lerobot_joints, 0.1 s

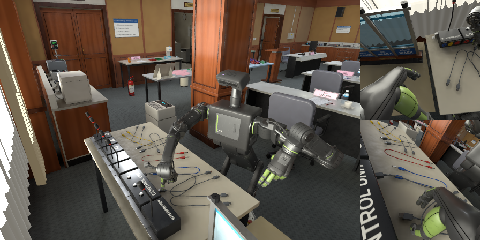R joints 89 -5 -117 30 -68 114 14, 528 -123 852, 5 -16 -99, -94 -35 1, 44, tips 15 17 124, 24 77 125, 7 76 125, -10 40 66, -21 39 59. L joints 71 76 -35 106 -78 102 -137, 380 344 1079, -33 -36 -87, -93 -1 36, 96, tips 15 12 123, 23 -106 124, 6 -106 125, -10 -40 66, -21 -39 60. Torso joints 364. Base. Camera 1167 526 1642, -70 -59 -40, -64 76 0
{"right_j1.pos": 88.7, "right_j2.pos": -4.6, "right_j3.pos": -117.0, "right_j4.pos": 29.5, "right_j5.pos": -68.0, "right_j6.pos": 114.5, "right_j7.pos": 13.8, "right_grip.pos": 46, "right_thumb_x.pos": 15.3, "right_thumb_y.pos": 17.2, "right_thumb_z.pos": 124.4, "right_index_x.pos": 24.1, "right_index_y.pos": 76.8, "right_index_z.pos": 125.5, "right_middle_x.pos": 6.8, "right_middle_y.pos": 76.4, "right_middle_z.pos": 125.0, "right_ring_x.pos": -9.8, "right_ring_y.pos": 40.5, "right_ring_z.pos": 65.9, "right_little_x.pos": -21.0, "right_little_y.pos": 38.8, "right_little_z.pos": 59.2, "left_j1.pos": 70.5, "left_j2.pos": 76.1, "left_j3.pos": -34.6, "left_j4.pos": 106.3, "left_j5.pos": -78.4, "left_j6.pos": 102.4, "left_j7.pos": -136.9, "left_grip.pos": 100, "left_thumb_x.pos": 15.1, "left_thumb_y.pos": 12.3, "left_thumb_z.pos": 123.0, "left_index_x.pos": 23.2, "left_index_y.pos": -105.6, "left_index_z.pos": 124.3, "left_middle_x.pos": 6.0, "left_middle_y.pos": -106.2, "left_middle_z.pos": 125.3, "left_ring_x.pos": -9.7, "left_ring_y.pos": -40.3, "left_ring_z.pos": 66.3, "left_little_x.pos": -21.5, "left_little_y.pos": -38.5, "left_little_z.pos": 59.9, "t1.pos": 364.0, "forward.pos": 0.0, "left.pos": 0.0, "turn_left.pos": 0.0}

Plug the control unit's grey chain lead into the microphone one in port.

{"right_j1.pos": 88.1, "right_j2.pos": -4.0, "right_j3.pos": -115.5, "right_j4.pos": 30.3, "right_j5.pos": -70.1, "right_j6.pos": 114.2, "right_j7.pos": 13.7, "right_grip.pos": 44, "right_thumb_x.pos": 15.3, "right_thumb_y.pos": 19.8, "right_thumb_z.pos": 124.4, "right_index_x.pos": 24.1, "right_index_y.pos": 74.3, "right_index_z.pos": 125.5, "right_middle_x.pos": 6.8, "right_middle_y.pos": 73.8, "right_middle_z.pos": 125.0, "right_ring_x.pos": -9.8, "right_ring_y.pos": 40.5, "right_ring_z.pos": 65.6, "right_little_x.pos": -20.7, "right_little_y.pos": 38.9, "right_little_z.pos": 59.2, "left_j1.pos": 70.5, "left_j2.pos": 76.1, "left_j3.pos": -34.6, "left_j4.pos": 106.2, "left_j5.pos": -78.4, "left_j6.pos": 102.4, "left_j7.pos": -137.0, "left_grip.pos": 100, "left_thumb_x.pos": 15.1, "left_thumb_y.pos": 12.0, "left_thumb_z.pos": 123.1, "left_index_x.pos": 22.6, "left_index_y.pos": -105.7, "left_index_z.pos": 124.2, "left_middle_x.pos": 5.5, "left_middle_y.pos": -106.2, "left_middle_z.pos": 125.3, "left_ring_x.pos": -9.7, "left_ring_y.pos": -40.3, "left_ring_z.pos": 66.1, "left_little_x.pos": -21.3, "left_little_y.pos": -38.5, "left_little_z.pos": 59.8, "t1.pos": 363.4, "forward.pos": -0.1, "left.pos": 0.0, "turn_left.pos": 0.0}
